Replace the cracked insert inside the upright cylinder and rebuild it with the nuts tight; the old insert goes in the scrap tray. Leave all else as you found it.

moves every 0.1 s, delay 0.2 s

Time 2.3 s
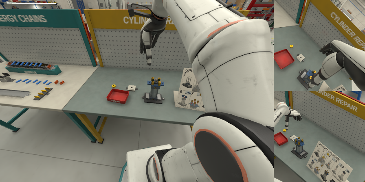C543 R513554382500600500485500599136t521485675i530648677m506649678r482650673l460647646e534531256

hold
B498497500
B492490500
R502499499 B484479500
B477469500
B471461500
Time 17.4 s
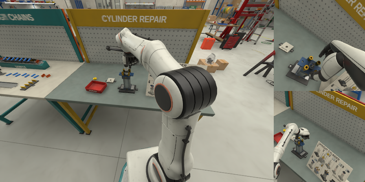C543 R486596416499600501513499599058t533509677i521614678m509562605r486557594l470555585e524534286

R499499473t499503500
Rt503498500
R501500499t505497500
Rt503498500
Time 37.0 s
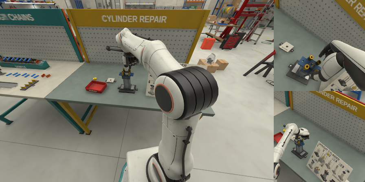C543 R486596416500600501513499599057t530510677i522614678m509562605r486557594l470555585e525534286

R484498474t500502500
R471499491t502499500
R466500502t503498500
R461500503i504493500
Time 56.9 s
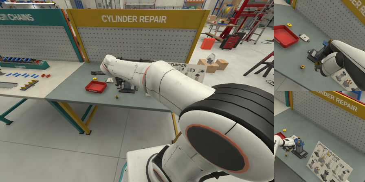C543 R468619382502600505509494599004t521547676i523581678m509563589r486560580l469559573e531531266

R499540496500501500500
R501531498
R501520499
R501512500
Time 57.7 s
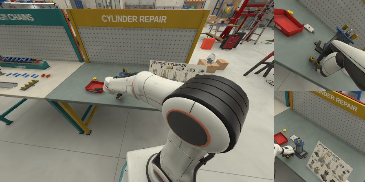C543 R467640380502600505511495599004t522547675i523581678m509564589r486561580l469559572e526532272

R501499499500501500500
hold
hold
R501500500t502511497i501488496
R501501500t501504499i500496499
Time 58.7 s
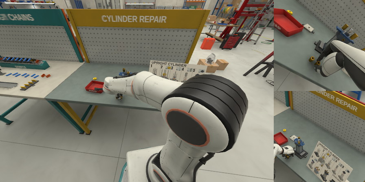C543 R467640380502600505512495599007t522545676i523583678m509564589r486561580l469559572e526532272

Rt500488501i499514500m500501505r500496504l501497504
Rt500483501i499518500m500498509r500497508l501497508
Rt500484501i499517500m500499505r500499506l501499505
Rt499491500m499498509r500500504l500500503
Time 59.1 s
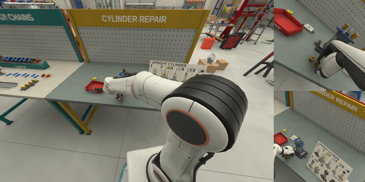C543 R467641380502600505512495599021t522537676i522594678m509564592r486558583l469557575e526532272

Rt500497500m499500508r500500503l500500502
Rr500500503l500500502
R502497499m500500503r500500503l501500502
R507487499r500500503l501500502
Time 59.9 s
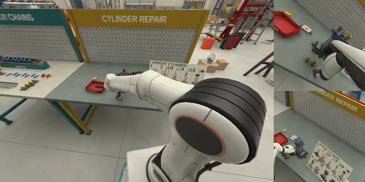C543 R471634380502600505512495599039t522525677i522608678m509562605r486557593l470556584e529531269

R524452502500503500500
R524449505500505500500
R523450507500506500500
R522450513499509499500
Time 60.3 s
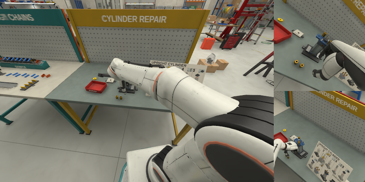C543 R481613380501600506516494599039t522525677i522608678m509562605r486557594l470556585e536531259

R519453518499512499500
R512463525500516499500
R506473529500518499500
R498486532500518499500
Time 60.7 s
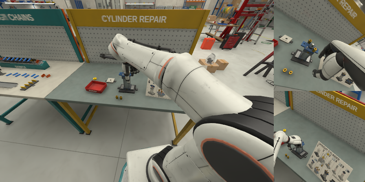C543 R490592387502600505531494595039t522525677i522608678m509562605r486557594l470556585e536531259

R493497531500518499500
R491506525501514499500
R491509518501510499500
R495506510
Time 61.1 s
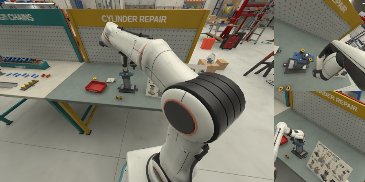C543 R489587399503600504555495583039t522525677i522608678m509562605r486557594l470556585e527532275

hold
R501499499
hold
hold
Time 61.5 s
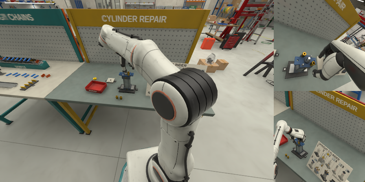C543 R487589403505600504560494580039t522525677i522608678m509562605r486557594l470556585e522534282

hold
R498506501t500506500i500495500
R495512503t500512500i500489500
R494515504t500512500i500489500
R495513503500500501500t500511500i500488500
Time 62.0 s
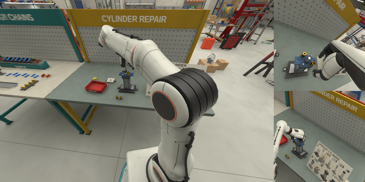C543 R486590403504600505560493580037t522526677i522607678m509562605r486557594l470556585e522534282

R497508502t500510500i500488500
Rt499510500i500488500
Rt500502500i500499500
Rt500505499i500495499m500500499r500500499l501500499
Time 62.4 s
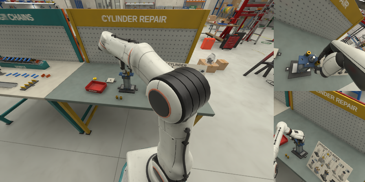C543 R484596405504600504560494580015t522541677i522593678m509561605r486557594l470556585e520534284

Rt500501500i500497500m500500501r500499500
Rt500504500
Rt500499500i500500499
Rt500506498i501494498m500500498r500501498l500500499
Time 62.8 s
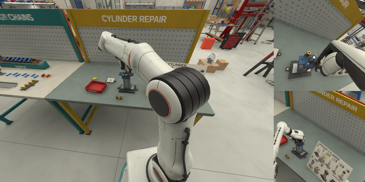C543 R484596405504600505560494580006t522547676i522586678m509562605r486557593l470556584e520534284

R501497499t501513496i502487496m500499495r500500496l500500496
R501489499t502518495i503484495m500499495r500500496
R501480498t502516495m500500495r500500496l501501496
R500480496500499500500t502517495i502484495m500500495r500500496l501501496
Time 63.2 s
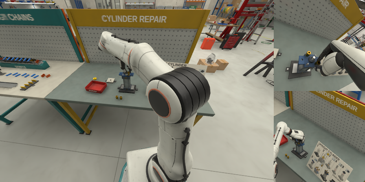C543 R484596405504600505560494580003t521548676i523583677m509562604r486557592l470556583e520534284

R499486493500497500500t502517495r500500496
R497499486500492500500m500500496r500501496l500501497
R496513478500488500500m500500496r499501496l500501497
R495527473500485500500
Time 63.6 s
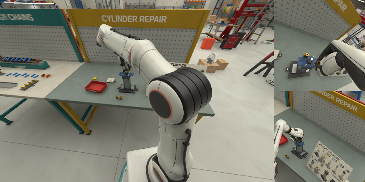C543 R483589404504600505558494581002t521549676i522583678m509561598r486557587l470557578e521534283

R494535471500483501500m500500496r499501496l500501497
R493540471500484501500
R494542472500485501500m500501496r500502498l500501498
R495544476500487501500
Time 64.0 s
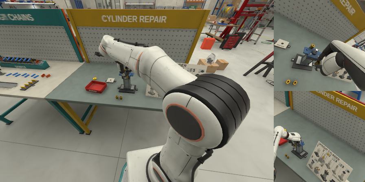C543 R480599394503600505539494592002t521549676i522583678m509562594r486557583l470558574e528531272

R496545479500489501500m500502498r500502499
R496548483500490501500
R497546487500493501500m500501499r499502499
R499540492499496501500
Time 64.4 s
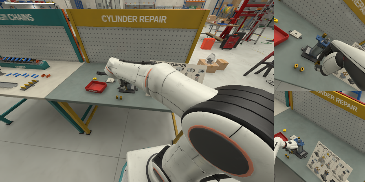C543 R477619383502600506520494598003t521549676i522583678m509563590r486559580l469559573e533531264

R500531496
R501521499
R501513499501500500500
R501506500
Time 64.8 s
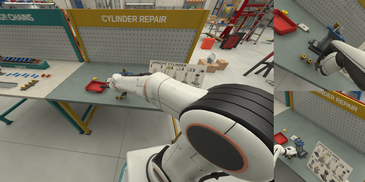C543 R476636379501600505512495599003t521549676i522583678m509564589r485561580l469559572e532531266

R501501500
hold
hold
hold
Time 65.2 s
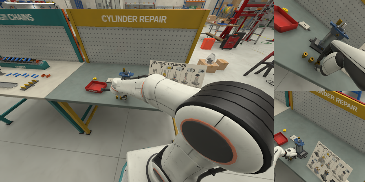C543 R476640379501600506512494599003t521549676i522583678m509564589r485561580l469559572e531531267

Rt501509498i501492498
R501500500t499500500i500499500
Rt500499500i500501500
Rt500498500i500501500
Rt501498500i500502500
R501500499t500498500i499503500
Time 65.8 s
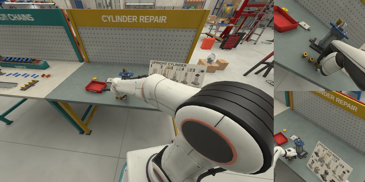C543 R476640379501600506512494599006t521547676i522584678m509564589r485561580l469559572e531531267

Rt500492500i499510499m500498506r500499502l501498503
Rt500487500i499515500m500499506r500497509l501496505
Rt500483500i499518500m500498511r500499507l501497508
Rt501486500i500514500m499500507r500499504l500499504
Rt500491500i500508500m499501506r500500503l501500502
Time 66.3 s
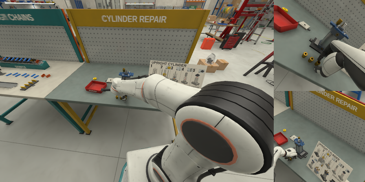C543 R477640379501600506512494599018t521539676i522594678m509562594r486559583l469557575e531531267

Rt500496500m500500506r500500503l501499503
Rr500500503
R502498500m500500503r500500503
R506489499m500500501r500500503l500500502
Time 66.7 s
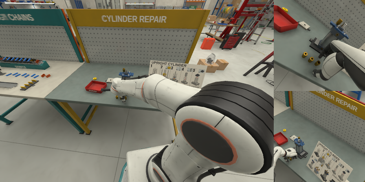C543 R477640379501600506512494599039t521525677i521608678m509563602r486558589l470555580e531531267

R512477499r500499502
R517465499r500499502l500501502
R520457501499502500500
R519452505499503500500
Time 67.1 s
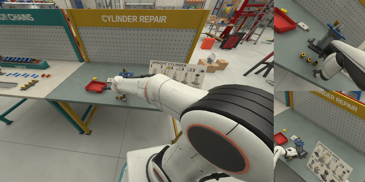C543 R479636379501600506512494599039t521525676i521608678m509562605r486558593l469555584e533531264

R517451510500505500500
R513451515500507499500
R509453521499509499500
R503456528499511499500
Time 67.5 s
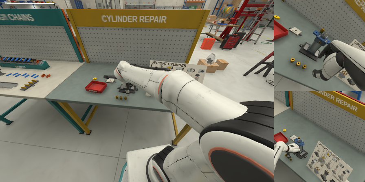C543 R487616381500600506517494598039t521525676i521608678m509562606r486557594l469555585e537531257

R497460533500513499500
R490466538500515499500
R484472541500517499500
R480482543500517499500
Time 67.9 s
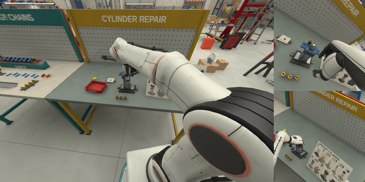C543 R488597393501600505533495594039t521525676i521608678m509562606r486557594l469555585e532531266

R478491541500515499500
R481500532500511500500
R486506521501506500500
R493505510501503500500
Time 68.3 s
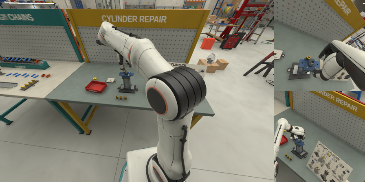C543 R481588410504600504555495584039t521525676i521608678m509562606r486557594l469555585e518536289

R498502502501501500500
hold
R501498499
hold
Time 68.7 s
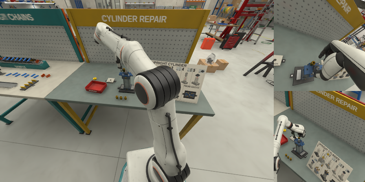C543 R477590416504600503560495580039t521525676i521608678m509562606r486557594l469555585e513540296

hold
hold
R498506501t500504500i500497500
R496512504t500509500i500491500
R494515504t500513500i500488500
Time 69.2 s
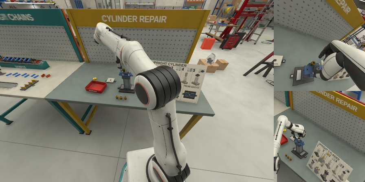C543 R476590416504600504560494580039t521525676i521608678m509562606r486557594l469555585e513540296

R495512503t500512500i500488500
R498507501t500510500i500487500
Rt500510500i501487500
Rt500510500i500494500
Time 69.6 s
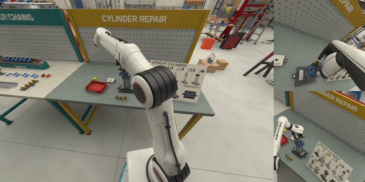C543 R474595418504600504560494580021t521537677i522597678m509562605r486557594l469555585e511541298

Rt500499500
R501499500t500503499i501493498m500500499r500500499l501500499
Rt501510497i502485496m500500496r500500496l501501496
Rt502518495i503480494m500499495
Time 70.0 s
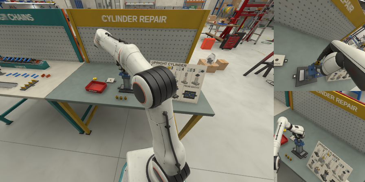C543 R474596418504600504560494580006t521547677i522586678m509562606r486557594l469555585e511541298

Rt502517495m500500495r500500496l501501496
R501497499t502517495i503483494m500500495r500500496l501501496
R501488499m500500495r500500496
R501478498m500500496r500501496l500501497
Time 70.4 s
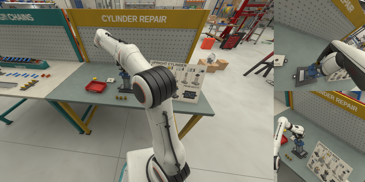C543 R474596418504600504560494580003t521547676i523581678m509561601r486557590l470556581e511541299

R503472493500498500500m500500496r500501496l500501497
R505472487500496500500m500500496r500501496l500501497
R509479474500491500500
R513493462500486500500m500500496r500501497l500501497
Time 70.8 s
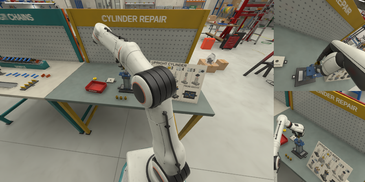C543 R474589417504600504559494581003t521547676i523581678m509562595r486558585l470558576e511541298

R516507455500484501500
R515519456500484501500m500501497r499502498
R514530459500485500500
R513536462500486500500
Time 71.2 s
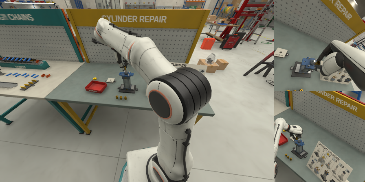C543 R478585403503600505543494590003t521547676i523581678m510562591r486559581l469559573e522533281

R511541468499489501500m500501499r500502499
R509544474499491501500
R507548479499492500500
R506548484500494500500
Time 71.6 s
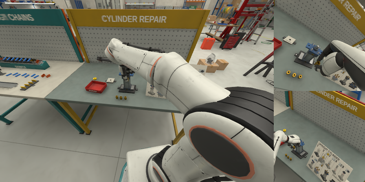C543 R483600387502600506523494597004t521547676i523581678m510563589r486560580l469559572e534531262

R505549488500496500500
R504549491
R502543495500499501500
R501536498
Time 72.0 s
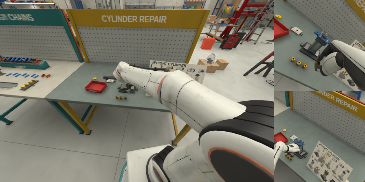C543 R486625379501600506513494599004t521547676i523581678m510564589r486561579l469559572e537531258

R501524499500500500500
R501515499
R501505500
R501501500
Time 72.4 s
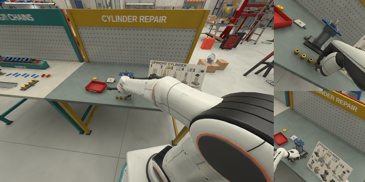C543 R486638378501600505512494599004t521547676i523581678m510564589r486561579l469559572e535531261

hold
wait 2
R501500500t501510497i501491497
R501501500t500501500i500499500
Rt500499500i500501500
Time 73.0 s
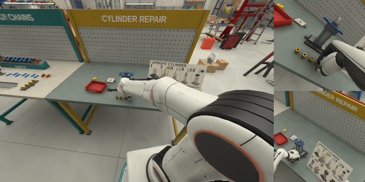C543 R486640378501600506512494599004t521547676i523581678m510564589r486561579l469559572e534531262

Rt500498500i500501500
Rt500498500i500502500
Rt500497500i500502500
Rt500492500i499511500m500500503r500499502l500499502
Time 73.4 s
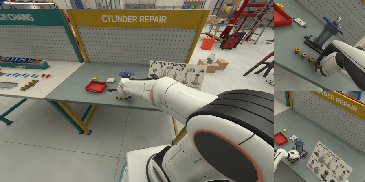C543 R486640378501600506512494599007t521545676i523583678m510564589r486561579l469559572e534531262

Rt500487500i499515500m499498510r500500505l501497507
Rt500484500i499519500m499499507r500498505l501498505
Rt500486500i499515500m500496507r500497509l502497505
Rt500492500m500498506r500497507l501498504
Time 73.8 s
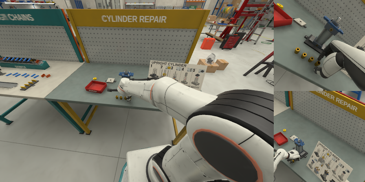C543 R486640378501600506512494599023t521535676i522596678m509562595r486561583l469557576e534531262

Rm500500508r499500505l501498504
Rr500500503
R502496499r500500503l500500502
R507486499l500501502
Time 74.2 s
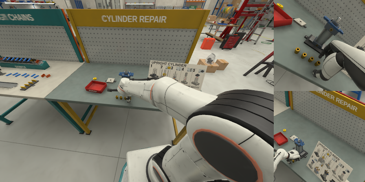C543 R486640378501600506512494599039t521524676i521608678m509561604r486558591l470554582e534531262

R513475499r500499502
R518465499500500501500l501501501
R519460501
R519455505499500502500
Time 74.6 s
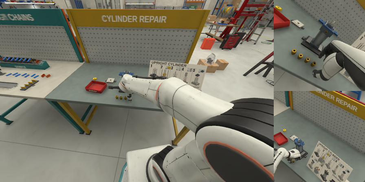C543 R490633378501600506512494599039t521524676i521608678m509562605r486557594l470555584e536531258

R516454510499499503500t500498500i500503500
R513454515499499504500
R509455521499500505500t500496500i500504500
R502460527499500507500t500496500i500503500
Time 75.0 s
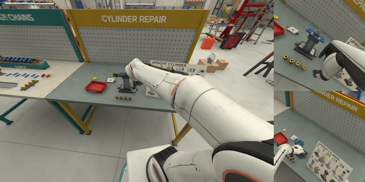C543 R497614381496600506512495599041t521523676i521609678m509562605r486557594l470556584e539532250

R495466533500500509500i500503500
R489473538500500510500t500496500i500505500
R484481541500500510500i500503500
R479491540500500510500t500494500i500506500
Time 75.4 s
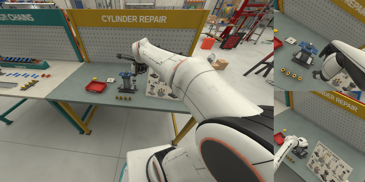C543 R496597394485599504512498599047t521519676i521613678m509562605r486557594l470556584e535531256

R479500534500500509500
R483506522501500507500
R488508512
R494505504
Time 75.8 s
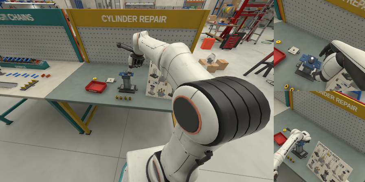C543 R487594410472596502511501599056t521514676i521619678m509562605r486557594l470556584e531532273

hold
R501499498501500501500
hold
hold
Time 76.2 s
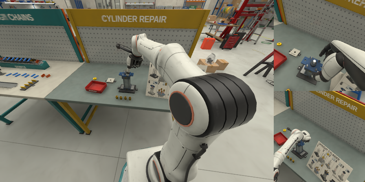C543 R484596412470595503511500599056t521513676i521620678m509562605r486557594l470556584e530532276

hold
R498505499
R495510499
R493514499500501501500
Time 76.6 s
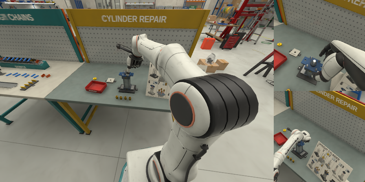C543 R484596412470595503511500599056t521513676i521620678m509562605r486557594l470556584e530532276

R493513500t500505500i500497500
R493513499t500510500i500492500
R494510499t500514500i500488500
R497506499t500511500i500488500
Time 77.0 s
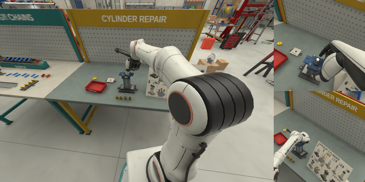C543 R481602412469595503512500599053t521515676i521618678m509562605r486557594l470556584e530532276

Rt500510500i500488500
Rt501504499i501494499r500500499
Rt502519496i503479496m500500496r500501496l500500497
Rt503534492i505465491r500500496
Rt503539490i505461489m500500495r500500496l501501496
